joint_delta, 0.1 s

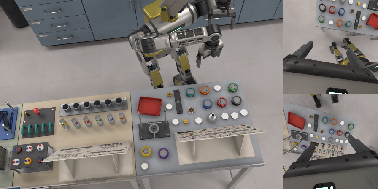R joints 135 9 -103 74 -46 98 -117, 404 -3 386, 0 0 -100, 0 100 0, 110. L joints 127 63 -69 132 129 -103 -130, 257 192 363, 26 -15 -95, -50 -87 0, 110. Torso joints 361. Base. Camera 1027 -645 1625, -45 18 -88, 51 86 -8

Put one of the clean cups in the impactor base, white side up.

R502501501503501500502500 L502501501501502500502500 B549500500
